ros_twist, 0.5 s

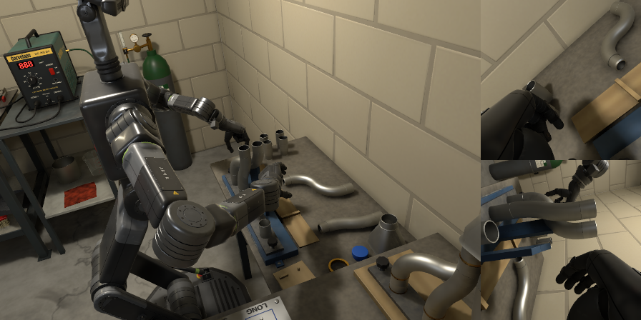R 389 -209 185, 66 27 -70, -9 95 29, 54, tips 15 12 125, 21 81 126, 4 81 125, -13 82 122, -28 83 110. L 361 183 126, 1 1 -100, -100 7 -1, 26, tips 15 -18 124, 15 -75 125, 6 -43 75, -10 -40 66, -21 -39 60. Base. Camera 69 -1062 876, 19 82 -53, 94 -31 -13

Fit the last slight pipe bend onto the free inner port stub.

right_twist: {linear: {x: 0.150, y: -0.070, z: -0.032}, angular: {x: -0.14, y: 0.62, z: -0.27}}
right_gripper: {position: 0.054}
right_thumb: {thumb_x: 0.000, thumb_y: 0.000, thumb_z: 0.000}
right_index: {index_x: 0.000, index_y: 0.000, index_z: 0.000}
right_middle: {middle_x: 0.000, middle_y: 0.000, middle_z: 0.000}
right_ring: {ring_x: 0.000, ring_y: 0.000, ring_z: 0.000}
right_little: {little_x: 0.000, little_y: 0.000, little_z: 0.000}
left_twist: {linear: {x: 0.001, y: 0.000, z: 0.000}, angular: {x: 0.00, y: 0.00, z: 0.00}}
left_gripper: {position: 0.026}
left_thumb: {thumb_x: 0.000, thumb_y: 0.000, thumb_z: 0.000}
left_index: {index_x: 0.000, index_y: 0.000, index_z: 0.000}
left_middle: {middle_x: 0.000, middle_y: 0.000, middle_z: 0.000}
left_ring: {ring_x: 0.000, ring_y: 0.000, ring_z: 0.000}
left_little: {little_x: 0.000, little_y: 0.000, little_z: 0.000}
cmd_vel: {linear: {x: 0.000, y: 0.000}, angular: {z: 0.000}}
